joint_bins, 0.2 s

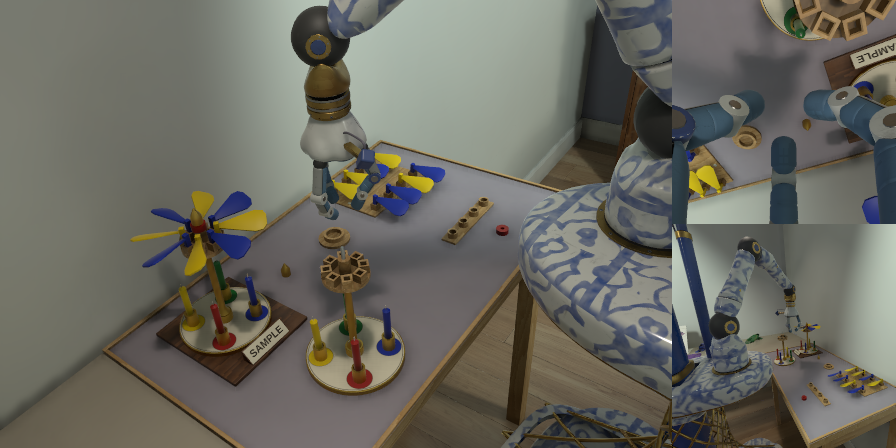R joints -36 24 5 102 -3 54 -3, 406 291 243, 0 0 -100, 71 71 0, 30, tips 0 -23 147, 20 12 146, -20 11 146. Torso joints 562. Base. Camera -174 790 761, 62 -52 -59, -69 -71 -10

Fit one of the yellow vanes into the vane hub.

128 128 128 128 128 128 127 54 128 128 128 128 128 128 128 128 128 128 129 127 128
